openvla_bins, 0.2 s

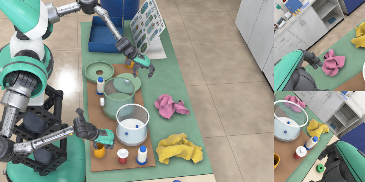R -143 242 1536, -8 68 73, 94 -20 29, 37, tips 15 9 125, 15 78 126, 7 44 75, -10 40 66, -21 39 60. L 29 -82 1789, -5 69 73, -100 2 -9, 58, tips 15 -10 124, 24 -81 126, 6 -84 125, -10 -40 66, -21 -39 59. Base. Camera 1536, 5 -69 -72

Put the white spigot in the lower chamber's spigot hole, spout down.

121 114 154 133 108 108 70 128 132 128 128 126 128 128 128 128 128 128 128 128 128 128 114 142 154 130 129 129 98 128 124 128 128 135 128 128 134 128 128 128 128 128 128 128 128 128 128
